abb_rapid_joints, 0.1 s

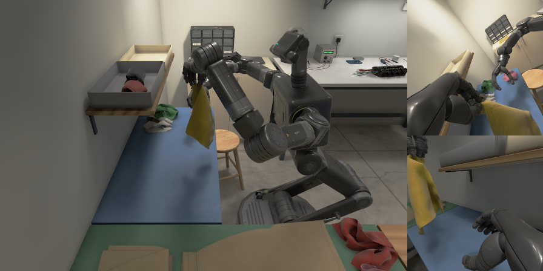R joints 105 66 -90 119 107 -25 34, 487 -95 979, -7 75 -66, 90 34 29, 58, tips 15 10 124, 21 83 125, 4 83 125, -12 84 121, -27 86 109. L joints 118 44 -60 83 124 -80 -20, 493 129 1181, 9 -33 -94, -26 90 -34, 0, tips 16 -42 123, 22 -57 125, 4 -55 124, -12 -50 122, -28 -53 109. Torso joints 168. Base. Camera 480 1033 1538, -1 -84 -55, -100 1 0
T_ROB_R: MoveAbsJ [105.4,65.7,-89.7,118.6,107.3,-24.6,33.7], vmax, fine, tool0;
T_ROB_R: g_MoveTo 57.9;
T_ROB_R: Set_thumb [14.7,10.4,124.4];
T_ROB_R: Set_index [21.2,83.1,125.4];
T_ROB_R: Set_middle [3.9,83.4,125.2];
T_ROB_R: Set_ring [-12.2,83.7,121.3];
T_ROB_R: Set_little [-27.2,86.4,109.1];
T_ROB_L: MoveAbsJ [118.0,43.9,-59.7,83.0,123.7,-80.0,-20.0], vmax, fine, tool0;
T_ROB_L: g_MoveTo 0.0;
T_ROB_L: Set_thumb [15.7,-42.3,122.8];
T_ROB_L: Set_index [21.6,-56.6,125.3];
T_ROB_L: Set_middle [3.8,-54.7,124.4];
T_ROB_L: Set_ring [-12.1,-50.4,121.8];
T_ROB_L: Set_little [-28.0,-52.5,109.2];
Set_torso [168.1];
Set_base [0.0,0.0,0.0];

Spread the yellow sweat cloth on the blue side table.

T_ROB_R: MoveAbsJ [103.0,64.6,-87.7,116.5,113.7,-25.6,30.6], vmax, fine, tool0;
T_ROB_R: g_MoveTo 59.4;
T_ROB_R: Set_thumb [14.7,9.7,124.3];
T_ROB_R: Set_index [21.2,83.7,125.4];
T_ROB_R: Set_middle [3.9,84.0,125.2];
T_ROB_R: Set_ring [-12.2,84.3,121.3];
T_ROB_R: Set_little [-27.0,86.4,109.1];
T_ROB_L: MoveAbsJ [117.1,41.5,-58.2,78.8,126.9,-84.0,-26.0], vmax, fine, tool0;
T_ROB_L: Set_thumb [16.5,-51.1,119.6];
T_ROB_L: Set_index [20.2,-49.5,123.0];
T_ROB_L: Set_middle [4.1,-52.7,123.2];
T_ROB_L: Set_ring [-12.1,-50.3,121.8];
